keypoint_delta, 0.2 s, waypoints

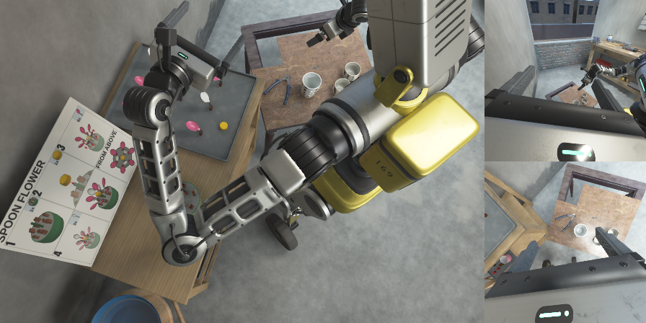R 265 937 725, -28 91 32, 76 0 65, 110. L -56 536 430, 45 17 88, 86 19 -48, 110. Base. Camera 1113, 0 96 30, 100 0 0

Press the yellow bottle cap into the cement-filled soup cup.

R501500499499499500499499500 L501500499500499499500499499 B520500499
